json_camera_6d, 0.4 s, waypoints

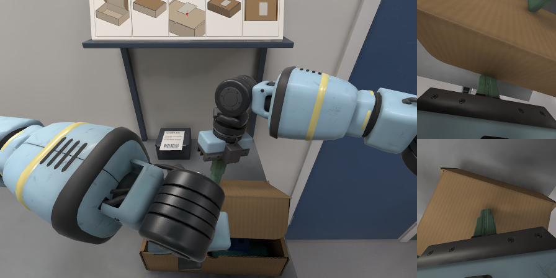R 17 93 493, -19 85 50, 88 -8 46, 0. L -29 195 381, -2 57 82, 100 -3 5, 0. Base. Head 0 36. Camera 511, 0 -81 -59
{"right": {"position": [0.017, 0.093, 0.493], "rotation": [-0.428, -0.524, 0.737, 0.885, -0.076, 0.460], "gripper": 0.000}, "left": {"position": [-0.029, 0.195, 0.381], "rotation": [-0.056, -0.822, 0.567, 0.998, -0.035, 0.049], "gripper": 0.000}, "base": [0.000, 0.000, 0.000], "head": [0.000, 0.627]}

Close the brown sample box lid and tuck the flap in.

{"right": {"position": [0.016, 0.110, 0.493], "rotation": [-0.434, -0.510, 0.742, 0.883, -0.079, 0.462], "gripper": 0.005}, "left": {"position": [-0.028, 0.198, 0.386], "rotation": [-0.058, -0.824, 0.564, 0.998, -0.037, 0.049], "gripper": 0.005}, "base": [0.000, 0.000, 0.000], "head": [0.000, 0.627]}
